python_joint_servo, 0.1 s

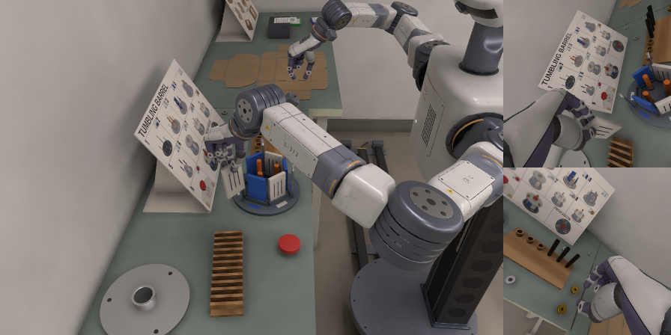R joints 84 88 -65 130 -103 77 -137, 441 -351 174, 1 0 -100, 100 0 1, 12, tips 15 28 124, 15 66 126, 7 43 74, -10 40 66, -21 39 59. L joints 111 50 -95 97 97 -62 3, 595 184 221, 8 6 -99, -72 69 -1, 4, tips 15 -36 124, 24 -55 125, 6 -55 125, -10 -42 56, -22 -42 51. Torso joints 625. Base. Camera 455 856 771, 11 -77 -63, -99 -10 -5
right.servo_j([1.471, 1.541, -1.128, 2.272, -1.790, 1.350, -2.395])
right.gripper.move(0.012)
right.move_thumb(0.015, 0.028, 0.124)
right.move_index(0.015, 0.066, 0.126)
right.move_middle(0.007, 0.043, 0.074)
right.move_ring(-0.010, 0.040, 0.066)
right.move_little(-0.021, 0.039, 0.059)
left.servo_j([1.934, 0.876, -1.653, 1.694, 1.689, -1.087, 0.059])
left.gripper.move(0.004)
left.move_thumb(0.015, -0.036, 0.124)
left.move_index(0.024, -0.055, 0.125)
left.move_middle(0.006, -0.055, 0.125)
left.move_ring(-0.010, -0.042, 0.056)
left.move_little(-0.022, -0.042, 0.051)
torso.move(0.625)
base.move(0.000, 0.000, 0.000)

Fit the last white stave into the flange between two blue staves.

right.servo_j([1.470, 1.543, -1.128, 2.273, -1.790, 1.349, -2.395])
right.gripper.move(0.011)
right.move_index(0.015, 0.065, 0.125)
right.move_ring(-0.010, 0.041, 0.066)
right.move_little(-0.021, 0.040, 0.058)
left.servo_j([2.000, 0.798, -1.714, 1.736, 1.572, -1.110, 0.373])
left.gripper.move(0.000)
left.move_thumb(0.017, -0.055, 0.117)
left.move_index(0.022, -0.046, 0.122)
left.move_middle(0.005, -0.046, 0.121)
left.move_ring(-0.010, -0.041, 0.057)
left.move_little(-0.021, -0.041, 0.051)
